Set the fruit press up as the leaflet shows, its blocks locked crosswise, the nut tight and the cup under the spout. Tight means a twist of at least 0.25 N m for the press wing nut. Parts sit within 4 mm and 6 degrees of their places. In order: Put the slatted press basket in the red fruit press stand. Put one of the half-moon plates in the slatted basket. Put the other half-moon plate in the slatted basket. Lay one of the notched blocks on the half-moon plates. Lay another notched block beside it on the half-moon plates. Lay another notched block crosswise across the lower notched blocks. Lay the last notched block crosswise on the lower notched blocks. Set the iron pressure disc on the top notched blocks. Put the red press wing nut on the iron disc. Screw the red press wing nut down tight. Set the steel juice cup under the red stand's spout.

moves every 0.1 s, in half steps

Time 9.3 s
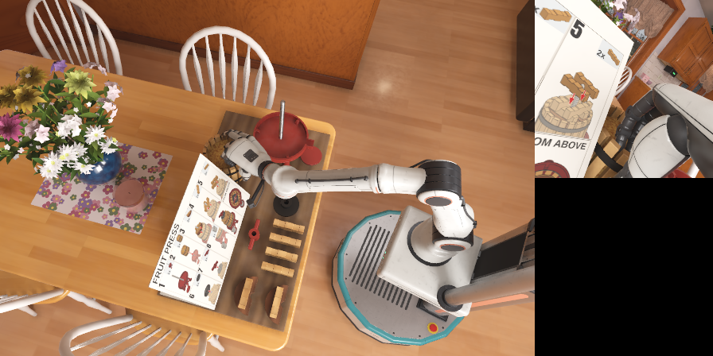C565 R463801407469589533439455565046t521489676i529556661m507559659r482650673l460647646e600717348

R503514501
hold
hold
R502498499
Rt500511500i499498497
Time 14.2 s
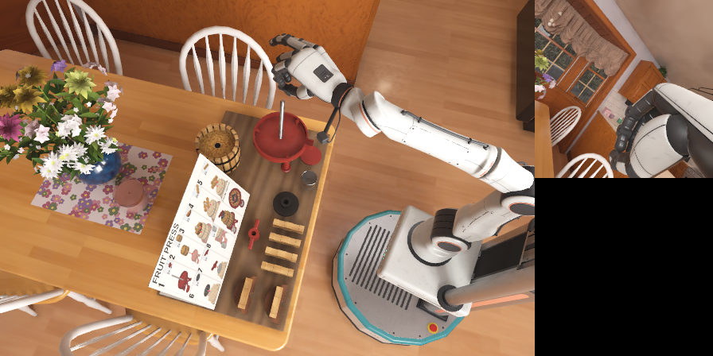C565 R505707422453573549450432553000t523543676i528554658m507554654r482650673l460647646e645707337

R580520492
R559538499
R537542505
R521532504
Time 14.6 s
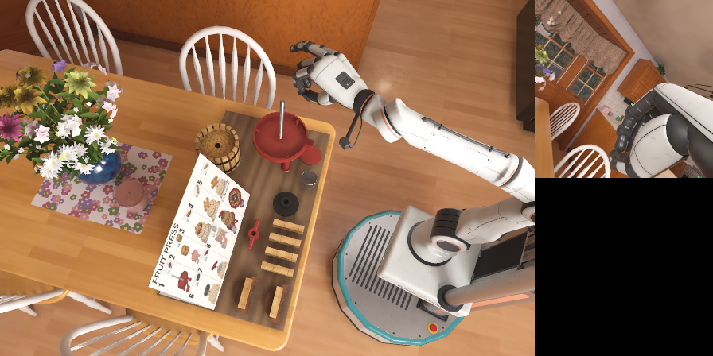C565 R517714422453573549450432553000t523543676i528554658m507554654r482650673l460647646e658708331

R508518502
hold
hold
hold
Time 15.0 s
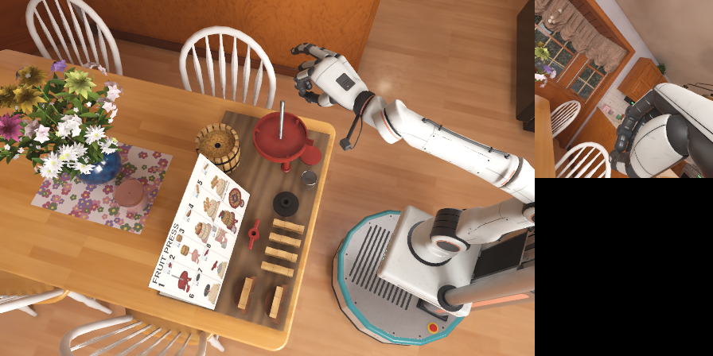C565 R517715422454574549449432554000t523543676i528554658m507554654r482650673l460647646e658708330

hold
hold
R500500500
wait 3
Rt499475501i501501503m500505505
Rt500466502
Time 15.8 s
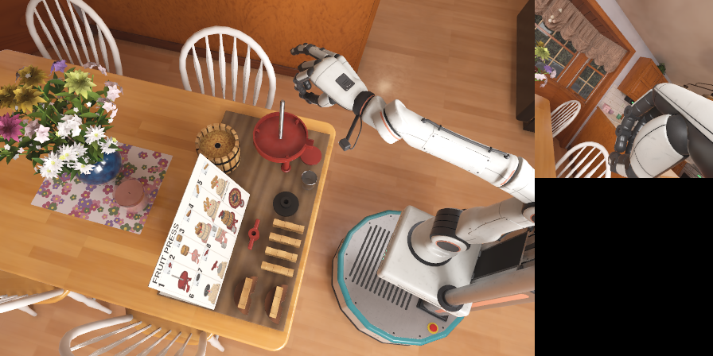C565 R517715422454574549449433554003t522532677i528555660m507557657r482650673l460647646e658708330

Rt502471503
Rt501483502i501501501
Rt500487500
Rt498485499
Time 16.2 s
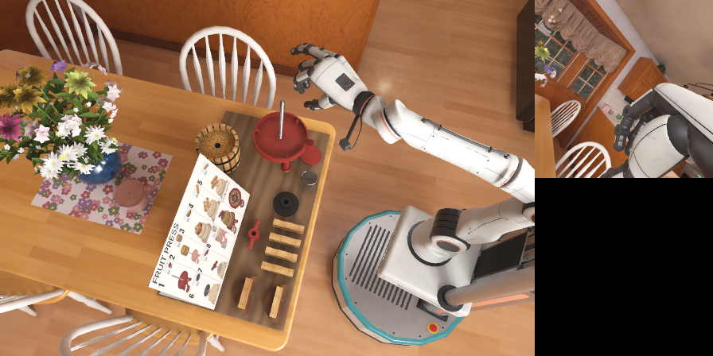C565 R517715422454574549449433554033t523503679i529556661m507559659r482650673l460647646e658708330

Rt498484498
Rt499489498
hold
hold
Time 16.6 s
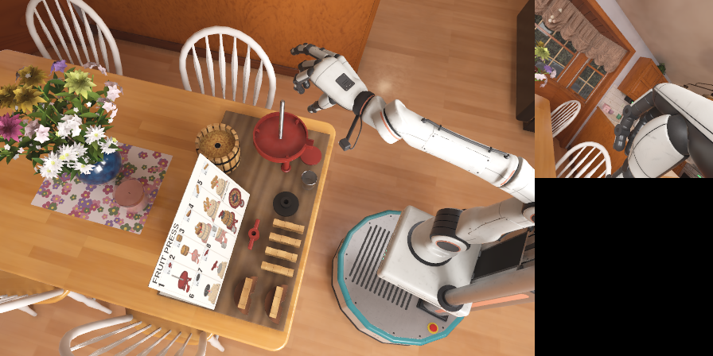C565 R517715422454574549449433554046t522490677i529556661m507559659r482650673l460647646e658708330

R499486494
R491474489496500497500
R466472480493500495500
R438484475491498491500
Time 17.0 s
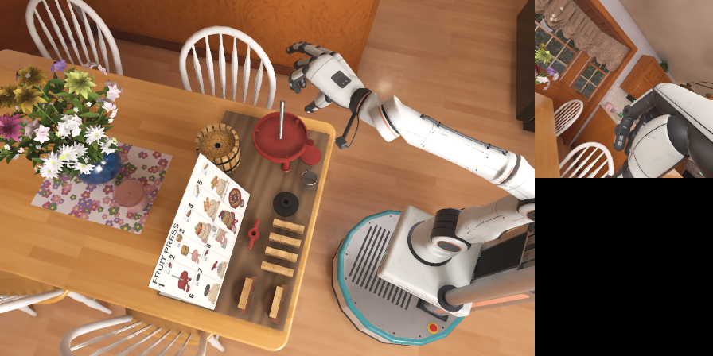C565 R512711419456577546448436556047t522489677i529556661m507559659r482650673l460647646e655708333

R419512479492498490500
R413538487492500493500
R414556493493500495500
R420564496495500496500
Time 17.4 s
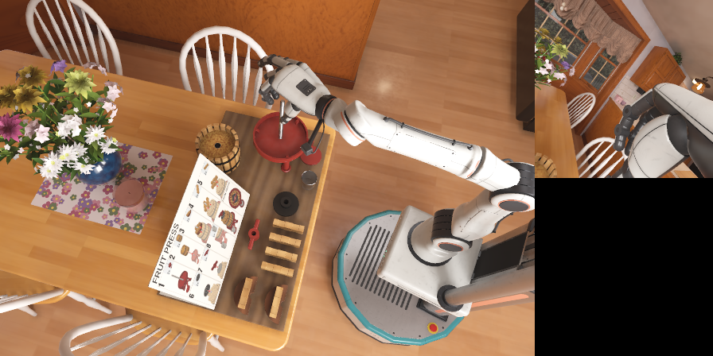C565 R494720416461582541443443560047t522489677i529556661m507559659r482650673l460647646e639706340

R428570499495498496500
R432576501495498496500
R436576504496500497500
R436580504495500498500
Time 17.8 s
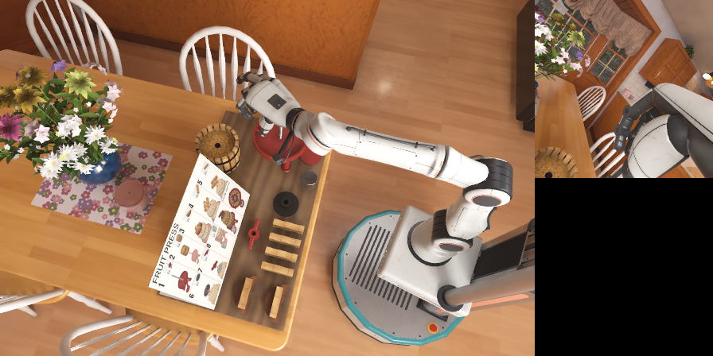C565 R478737416465586538441448562047t522489677i529556661m507559659r482650673l460647646e625708344

R441580505
R444584506497498499500
R447586507496498497500
R449588508496500497500
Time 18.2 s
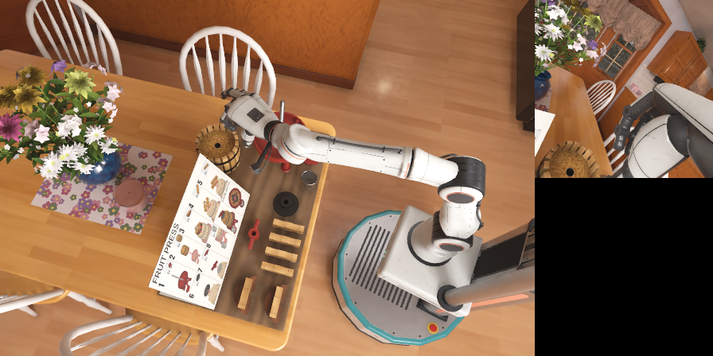C565 R467754416467587535439451563047t522489677i529556661m507559659r482650673l460647646e612712347

R454588507497500499500
R458588507497500499500
R467584507
R475576505500500500500
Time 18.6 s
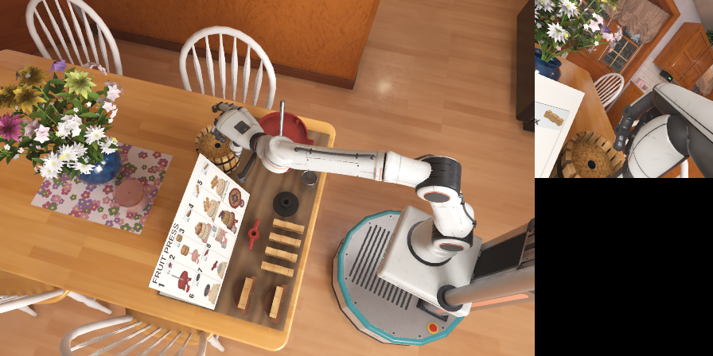C565 R457776418469589533439454564047t522489677i529556661m507559659r482650673l460647646e601717350

R488556502500498500500
R497540502
R503520501498500501500
R503504501
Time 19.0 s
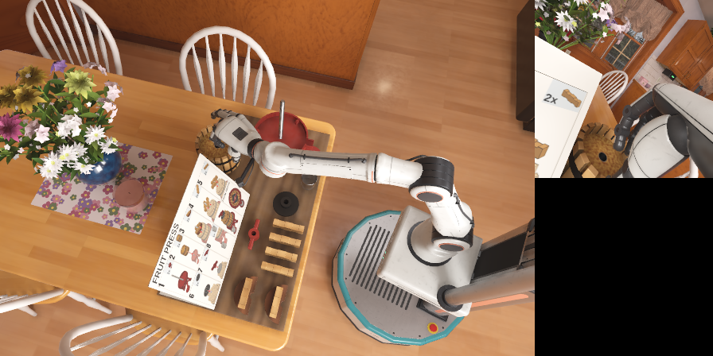C565 R455784418469589533438455564047t522489677i529556661m507559659r482650673l460647646e597719351

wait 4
R503496501
hold
R504496500
hold
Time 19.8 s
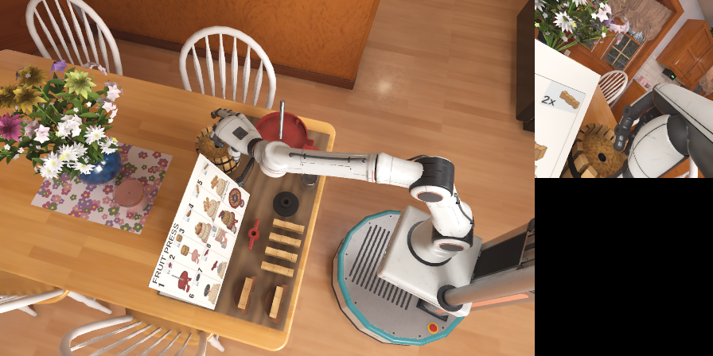C565 R456784418469589532438455565047t522489677i529556661m507559659r482650673l460647646e597719351

hold
hold
R501512502
R502526503502498499500
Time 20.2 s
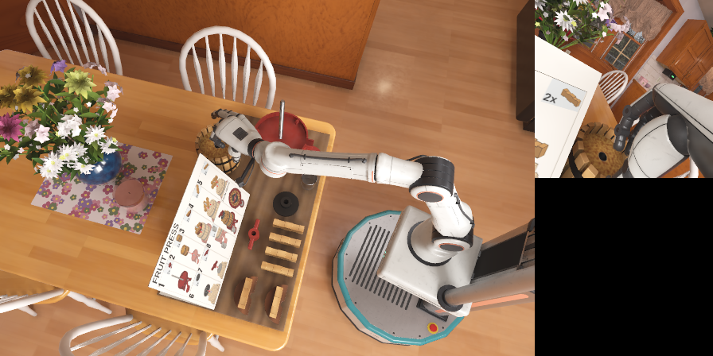C565 R456785418469589533438455564047t522489677i529556661m507559659r482650673l460647646e597719351

R504544503
R504550503
R503554501
R503554501
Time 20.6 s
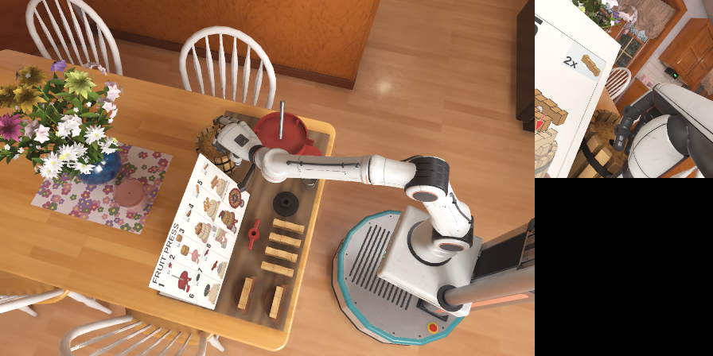C565 R456797418469589533438455564047t522489677i529556661m507559659r482650673l460647646e595721352

R502542499
R502528499
R503514501
hold
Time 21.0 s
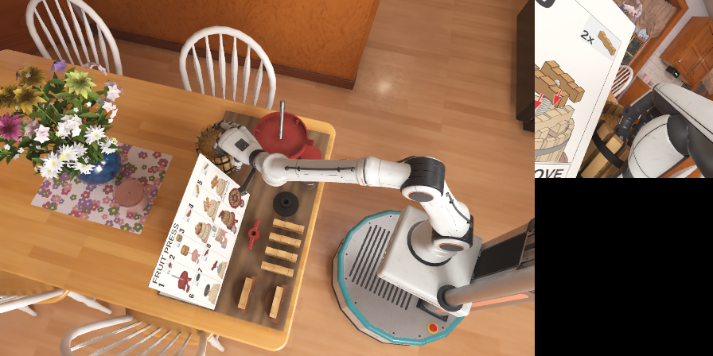C565 R456803418469589533438455564047t522489677i529556661m507559659r482650673l460647646e593722353

hold
hold
Rt498507500i499498497
Rt496523502
Rt497533503
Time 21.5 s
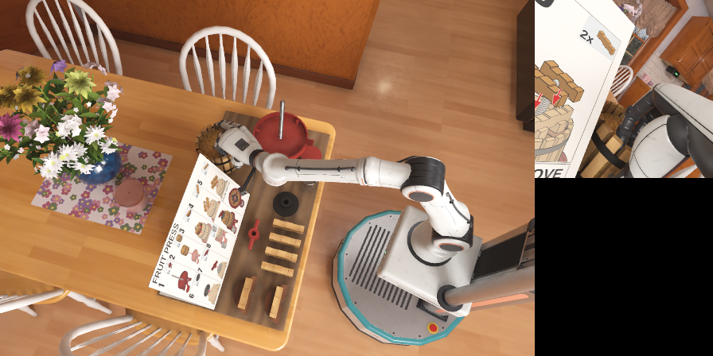C565 R456803418469589533438455564031t519504678i528554659m507559659r482650673l460647646e593722353

Rt500533502
Rt502533499
Rt502535498
R499494503t500532497i499495497
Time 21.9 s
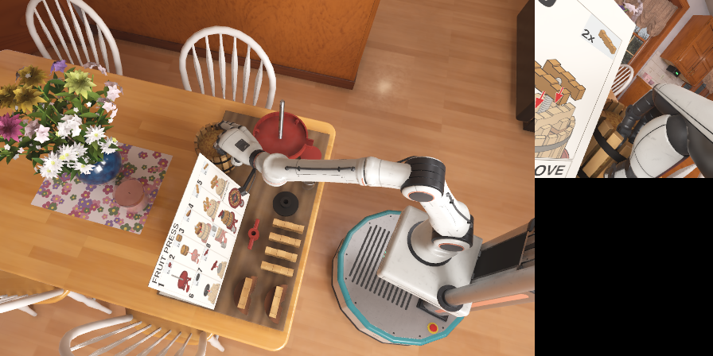C565 R456803418469590532437456564020t519518680i529559662m507561660r482650673l460647646e593722353

Rt499530497i498491495m500497498
Rm500495496
Rt498528497i499490493m500492495
Ri499489491m500491493
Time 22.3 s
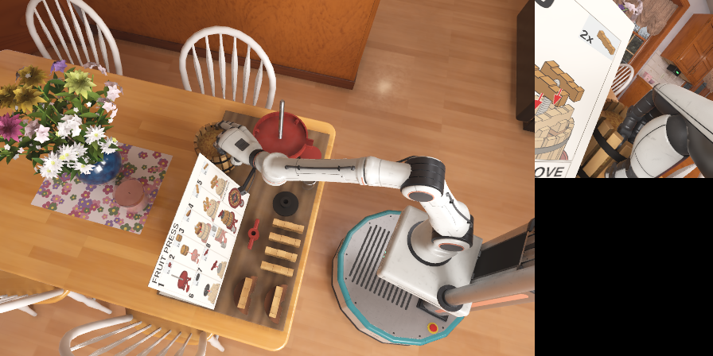C565 R456803418470590532437456564019t518519680i529558662m507561660r482650673l460647646e593722353

hold
hold
R503494501506500506500
R503494498510500510500
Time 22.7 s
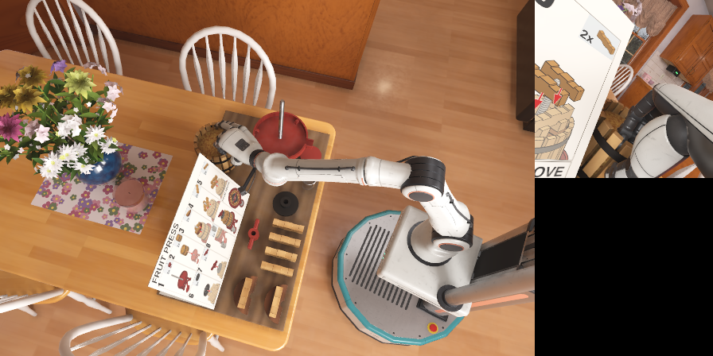C565 R456803418468589533438454564019t518519680i529558662m507560660r482650673l460647646e593722353

R507494496517500514500t503528497i500494496m500498498
R508496493521500518500i499490493m500497497
R508496493522500520500t503527498m501494494
R506498494521498521500t502526498i499486490m501489491
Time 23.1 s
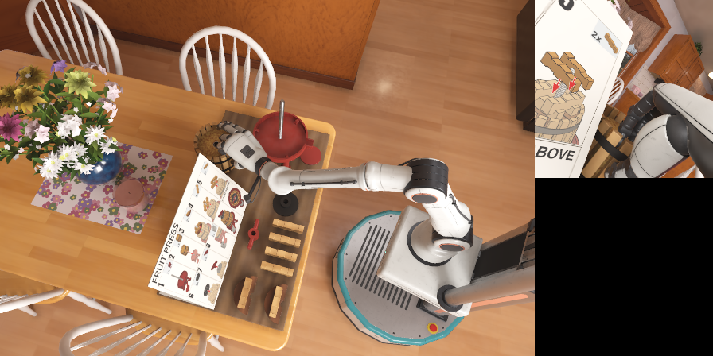C565 R457802417460581543444441558024t518519680i529563665m506565664r482650673l460647646e594721351

R504498495517498518500m501489491
R503498496512500514500t501527498i499487491
R500492500510500510500
R501484502
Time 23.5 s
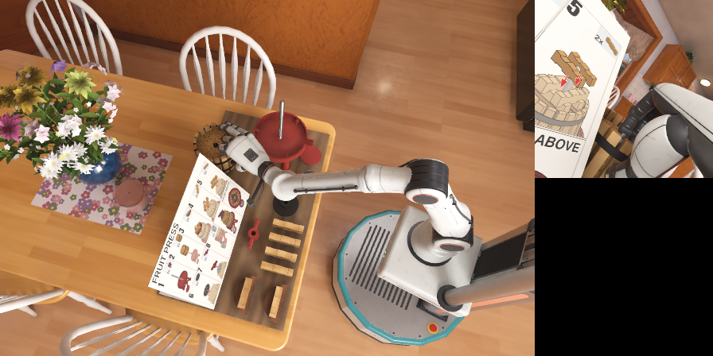C565 R458802416455577546446436554025t517518680i529563665m506566665r482650673l460647646e594721351

R502476503
R502466503
R503462501
R502462499
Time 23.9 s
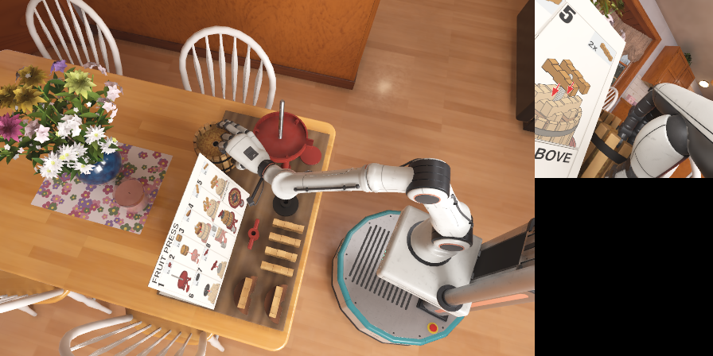C565 R457798417454576547447435554028t517514680i529563665m506565664r482650673l460647646e596720350

R502472499
R505476497
hold
R503484498506502506500
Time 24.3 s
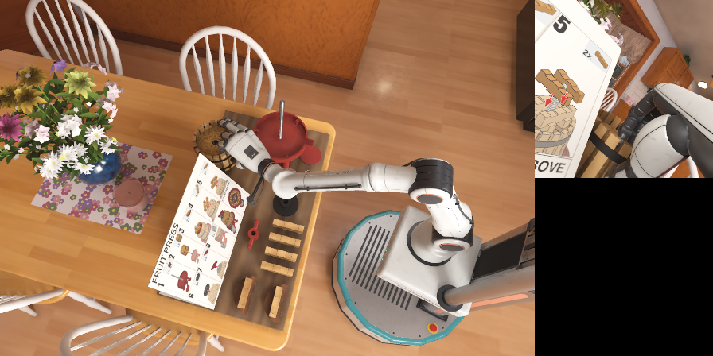C565 R457795417454575547447434554028t517514680i529562665m506565664r482650673l460647646e597719350

hold
hold
R504488500506500506500
hold
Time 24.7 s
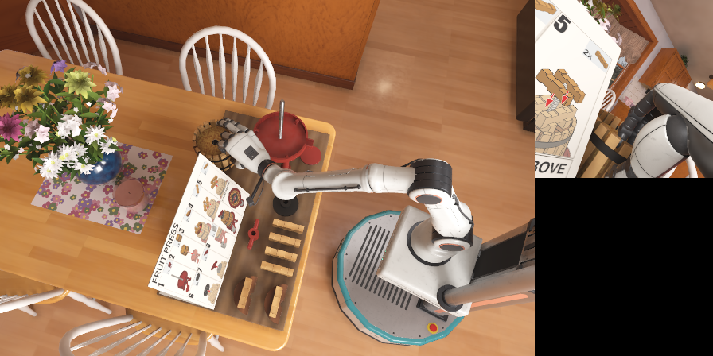C565 R457795417453574548448433553028t516514680i529562665m506565664r482650673l460647646e596720350

R504482500
R504468500
R506448499
R509428500
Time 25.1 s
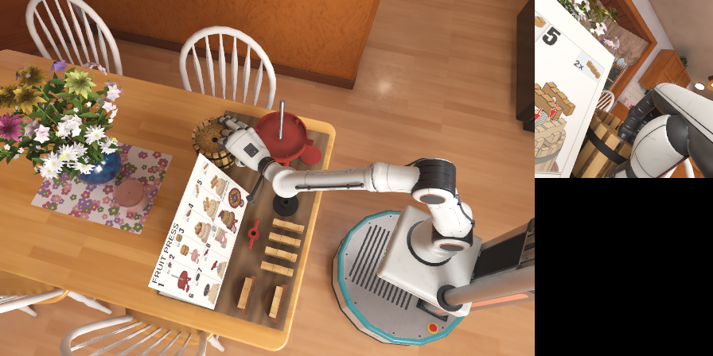C565 R458789417453574548448433553028t516513680i529562665m506565664r482650673l460647646e598719349

R514410501
R520396503
R525386504
R531382506504502503500
